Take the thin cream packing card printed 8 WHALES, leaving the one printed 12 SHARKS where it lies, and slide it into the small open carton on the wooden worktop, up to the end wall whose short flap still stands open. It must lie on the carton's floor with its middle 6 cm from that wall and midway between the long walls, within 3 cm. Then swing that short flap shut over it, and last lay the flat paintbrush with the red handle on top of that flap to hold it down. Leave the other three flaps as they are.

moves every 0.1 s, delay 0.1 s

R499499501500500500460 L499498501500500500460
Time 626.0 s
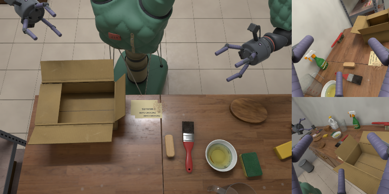C568 R421662377571507430431488429102e401591472 L569667345412507452452503588102e581601420

R503500500501500501460 L497502501501500500460
R510503497503501502460 L492508500502499499460
R522508492506501505500 L485518497505498499500
R534514487509502508500 L476529495509496498500
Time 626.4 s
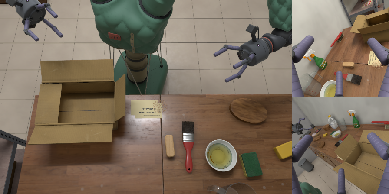C568 R423662376570510430431488429100e401591472 L568669345413508452452501588097e581601419

R544519483512503510460 L469538492512495497460
R550523481514504512460 L464545491513495496460
R554525481515505513460 L462548491514494496464
R556526481514505514460 L461550490515494496500
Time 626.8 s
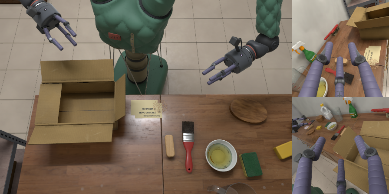C568 R441670368565530430429490430062e406589471 L556684341416519449446490584016e580602416

R557526482513505514460 L461550491515494496500
R556526483512506514460 L461550491515494496500
R556526483511507513473 L461550491515494496500
R555527483509508513500 L460550491515494496500
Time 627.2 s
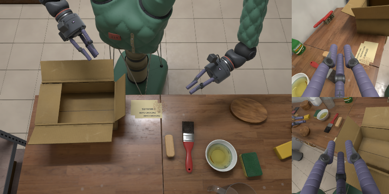C568 R457678362556548432427489433021e410589467 L545700338420530448441480578016e579605412

R550526486507507511500 L464545492513495497500
R541523490505506509500 L471536494511495497500
R532520494503506507500 L476529496509496497500
R528518495502505506500 L479525497508496497500
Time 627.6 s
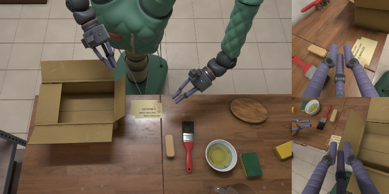C568 R474687357544560433423485437015e419595461 L533715334424540448436470571016e577611404

R523516496501505505500 L481522497507497498500
R519514496501504504500 L485518497506498499500
R516512497500503503500 L487515497505498499500
R514511497500503503500 L488513498504498499500
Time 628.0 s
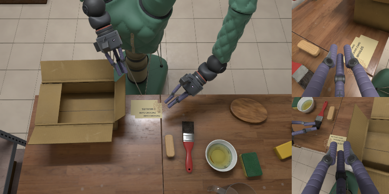C568 R482694354536564432421482442015e427610464 L527724333427546450433466566016e574615398

R512511498500503503500e511521499 L488512499504498499500
R512511498500503502500e510510491 L489512499504498499500
R512511497500503502500e510504486 L489512498504498499500
R514514496499504503500e513505483 L487514498504498498500
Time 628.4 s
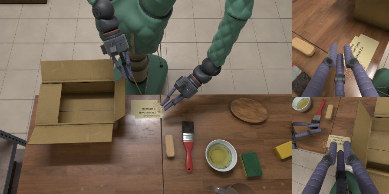C568 R487698353531565431420479444015e431615462 L523728332429550450431463562016e573617395

R515518495499505504500e516505479 L486517497505498498500
R517521495498506504500e519506477 L484518497505498498500
R518522494498506504500e521508476 L484519497506498499500
R519529491497507504500e527514470 L484519498506498499500
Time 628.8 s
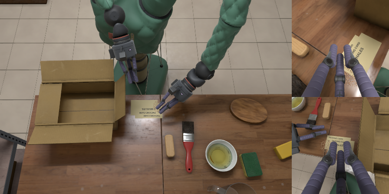C568 R492705351524565428417474450015e436617455 L518735331431554452429461558016e570621391

R520540487495509505500e534521464 L485517498505498499500
R519550483493510506500e540531459 L489512498504498499500
R516556480492510506500e541539458 L493506499502499499500
R510556480492509505500e537540459
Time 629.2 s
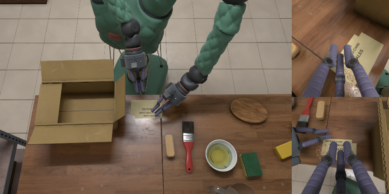C568 R498719346513563423415467459015e445622446 L514740330432557453427459555016e568623388

R505552481492508504500e534539458
R501544483492507503500e527532463
R499534487494505502500e521526468
R498521492496503501500e513517478
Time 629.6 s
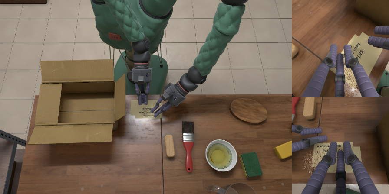C568 R500736339502557418414460470015e457635432 L514740329433557453427459555016e568624387

R498510496498502501500e507509488
hold
hold
hold
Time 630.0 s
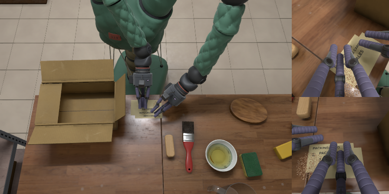C568 R500740337500555416413458473015e460639427 L514740330433557453427459555016e568624387

hold
hold
R499497502 L499497502
hold
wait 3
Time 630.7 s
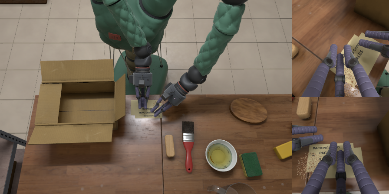C568 R500740337500555416413458473015e460639427 L514740330433557453427459555016e568623387

R499506501e503505493 L496505499
R499514501e505508488 L493513497500499500500
R499521501 L490521496
R500523502499499500500 L490524496
R500520505 L495521499
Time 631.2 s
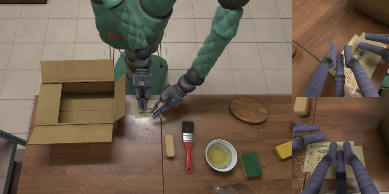C568 R500744337500555416413458473015e461641424 L512744329433557453427459554016e567627385

R499515508 L499516502
R499508514e503503498 L502508503
R499504521e504497500 L501504503
R499502529e505492503
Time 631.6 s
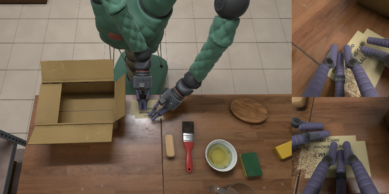C568 R500750339500554416414458473014e462645423 L511750328433557453427459554014e567633382

R499500533
R499499533 L500499501
R498499528e506491503
R499495517
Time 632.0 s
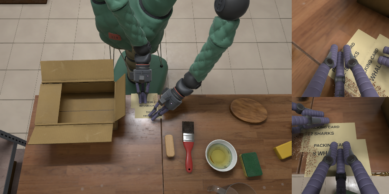C568 R500750349501554416414458473013e464642425 L511751328433557453427459554014e567633382

R499490506500500500540
R500485503500500500540
R501483508500500500540
R502483518500500500540
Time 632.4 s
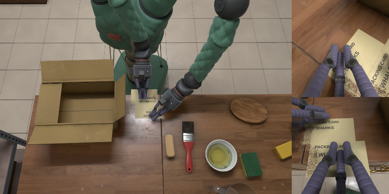C568 R500748352501554416414458472015e464638426 L512751328433557453427459554014e567633382

R503485526500500500540
R503491527500500500540
R502499524500500500535
R500508517
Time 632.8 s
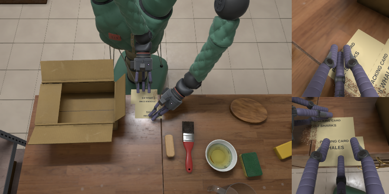C568 R501744359501554416414458472054e465633431 L512751328433557453427459554014e567633382

R499511511e507508497
R499509506e506506494
hold
hold
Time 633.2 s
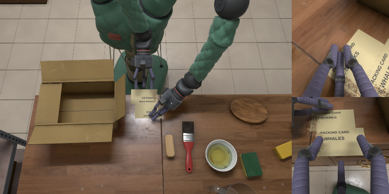C568 R501747364501554416414458472070e468635431 L512751328433557453427459554014e567633382

R500499502
hold
hold
hold
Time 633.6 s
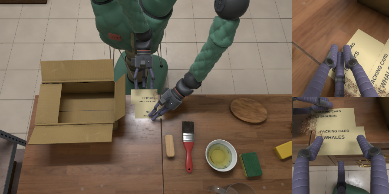C568 R501747364501554416414458472070e468635431 L512751328433557453427459554014e567633382

hold
hold
R499502496 L500491502
R499505491500501500500 L501482503
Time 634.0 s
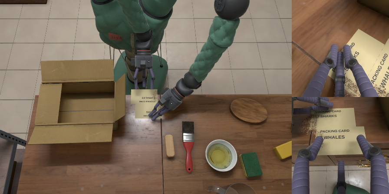C568 R501747364501554416414458472070e468635431 L512751328433557453427459554014e567633383

R500508487 L501467505
R500507487501501499460 L499455509500501500500
R500501489501500499460 L491446513500503500500
R499493491500500500460 L481442517500505500500
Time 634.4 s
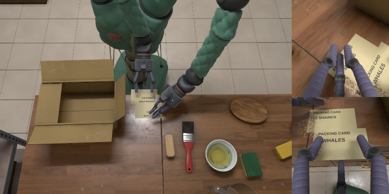C568 R502750360500554416413458473070e468638428 L512742330433557453427459554016e567625386

R499488492 L473441519500507500500
R499487494 L470442520500508500500
R499490496500500500460 L471444519500508500500
R500494498500500500460 L473449518500507500500
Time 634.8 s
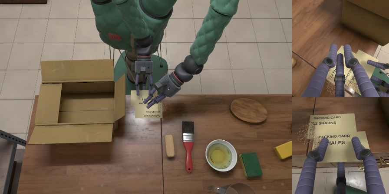C568 R501747356500555416413458473031e467636427 L504721336430558458431459560016e561605399

L478459515500506501500
L483470511
R499502503 L490483506500503501500
R499502503
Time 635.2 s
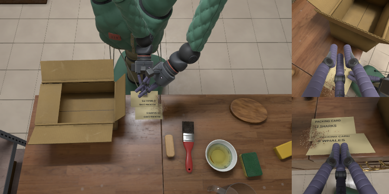C568 R502746355500553415413458473003e467636427 L497708341427558462435459563016e559598406

R499498503
R499492504
R499483504
R499475504
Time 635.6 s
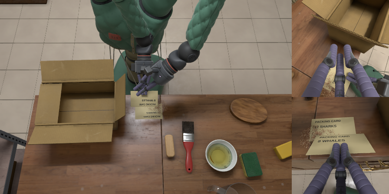C568 R502745356500554416414458473003e466635428 L496707341427557463435459564016e559598406

R499474503
R499480503 L500498502
R500488502
hold
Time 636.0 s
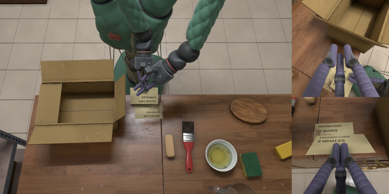C568 R501737357500555416413458472003e464628431 L496707341427557463436459564016e559598406

hold
hold
R499498501
R499497502
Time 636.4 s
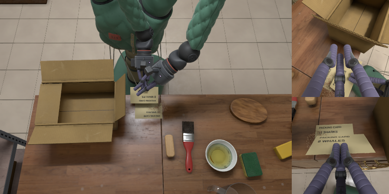C568 R502737357500555416413458473003e464628431 L496707341427557463436459564016e559598406

R499492505501497500500
R499484510501494501500
R498471517503489501500
R497460525504485502500
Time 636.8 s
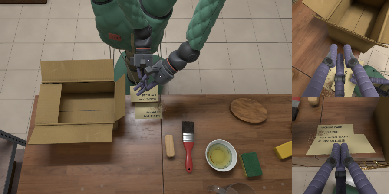C568 R501734358503556417415458469003e463625432 L496707341427557463436459564016e559598406

R496451529505481503500
R496448533505478503500
R494448534505477503500
R493448534505477503500
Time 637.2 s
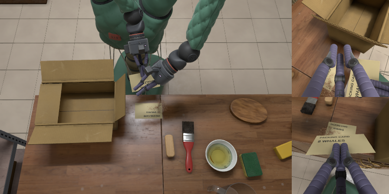C568 R501718368519560422425458449003e451611443 L496707341427557463436459564016e559598406

R490448530504477503500
R487448524504476503500
R482448516504476503500
R475449507505477504500
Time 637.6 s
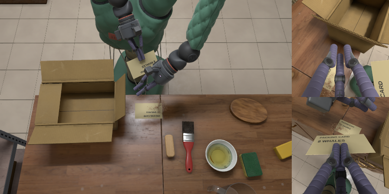C568 R498701377537564433444458429003e434599458 L496707341427557463436459564016e559598406

R465454496505478505500
R455461487505479507500e476505528
R447472478505480508500e486505506
R443484471506481509500
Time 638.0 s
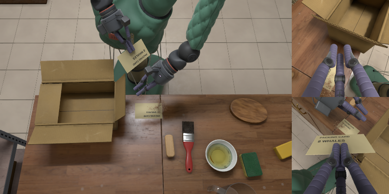C568 R484685374549571450469460414003e421598473 L496707341427557463436459564016e559598406

R443498465507482510500
R445508461507483510500
R449517459506484509500
R454523456506484508500
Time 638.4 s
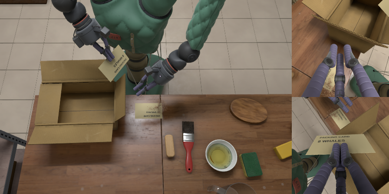C568 R467686363550579464490465407003e419598464 L496707341427557463435459564016e559598406

R461529454506484508500
R468534452505485507500
R476541454505486506500
R482545458504487504500
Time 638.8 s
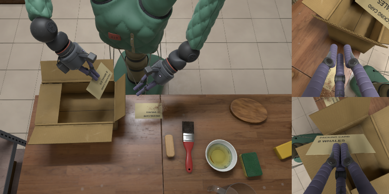C568 R453698346548586482512472405003e416607436 L496707341427557463435459564016e559598406

R489550469503490503500
R494553480501494502500
R499554491
R501555497
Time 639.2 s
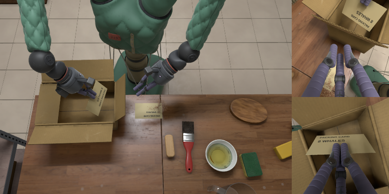C568 R450713337548587489522476405003e416616422 L496707341427557463435459564016e559598406

R502554500
R502551501 L499498501
R505541501
R509529502
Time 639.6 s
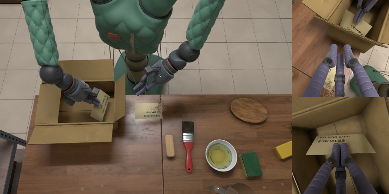C568 R451731336547587489522476406003e416626415 L496707341427557463435459564016e559597406

R513517502
R514508502
R511503502
hold
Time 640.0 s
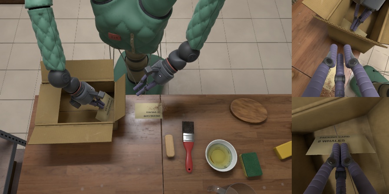C568 R455738337547587488522475406003e417630413 L496707341427557463435459564016e559597406

hold
hold
hold
R499499501500500500540
R499499501500500500540
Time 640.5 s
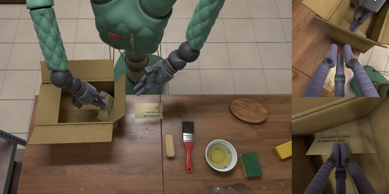C568 R456738337547587488522475406003e418631413 L496707341427557463436459564016e559597406

R499499501500500500540
R499498501500500500540
R500498501500500500528
hold
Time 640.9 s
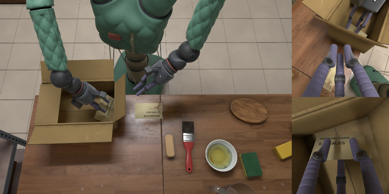C568 R456738337547587488522476406049e418631412 L496707341427557463436459564016e559597406

hold
hold
R497501502
R493507503
R489514504
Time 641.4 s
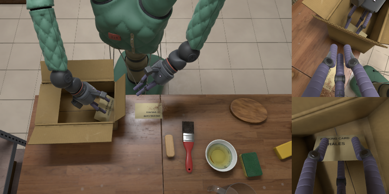C568 R456738337547588488522476406050e418631412 L496707341427557463436459564016e559597406

R486518504
R483517505
R479511506
R480500506e491504505
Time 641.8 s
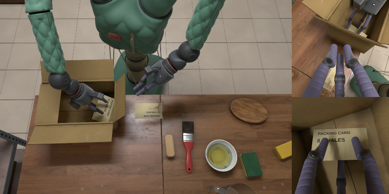C568 R451745338547587489522476406050e415635412 L496707341427557463436459564016e559597406

R486487505
R493471503
R499455501
R502444500
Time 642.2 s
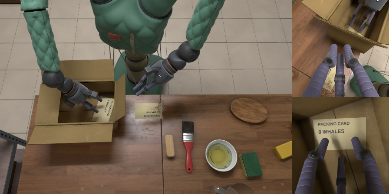C568 R446742339547587488522475406050e413633414 L496707341427557463436459564016e559597406

R503438500
R503444501
R502455501
R501471501
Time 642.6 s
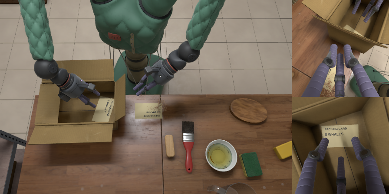C568 R447723339547588488522475406050e414622420 L496707341427557463436459564016e559597406

R500484501
hold
R500497501
hold
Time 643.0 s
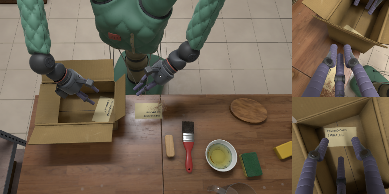C568 R448716339547588488522476406050e415618422 L496707341427557463436459564016e559598406

hold
R497493505499501498500 L495504500
R493486511499502497500 L490510498
R487475519499504494500 L482518497
R482465527499505492500 L477521496499500499500
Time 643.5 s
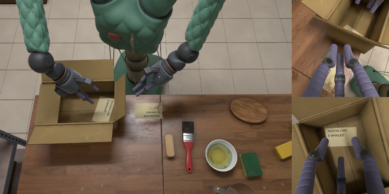C568 R447714340548587487521475405050e414617423 L495708340427557463435459564016e559599405

R478457533499506490500 L473514496
R476452537498507488500 L471503498
R476450539498508488500 L467490499
R476450539498508488500 L463483500
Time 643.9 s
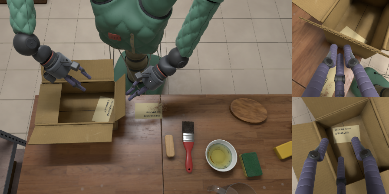C568 R441702349556581482511471405050e409609437 L487714338427558463435459564016e554603399

R476452537499507488500 L458484499
R478456533499507489500 L455490499
R482464526499505491500 L454500499
R488474519499504494500 L456509500
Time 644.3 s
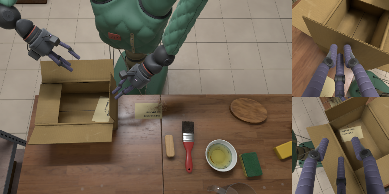C568 R432684363565571474497468405050e407600457 L471709338427558463435460565016e545602398

R494485512 L462516500
L469520500
L478519500
R500498501 L485516501e486515485
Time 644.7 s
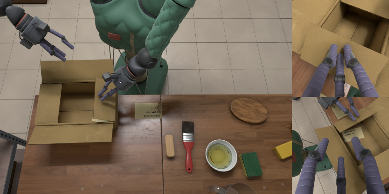C568 R429679366567569471493468406050e407599461 L459714338427558463435460564016e539606394

L492510501
L496507501
L498504501
L499502501
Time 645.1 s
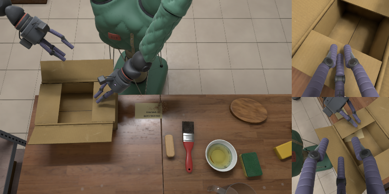C568 R429679366567569472493468406050e407599461 L455719338427558463435460565016e535610391

L500496502
L502489502
L505479503
L507472504
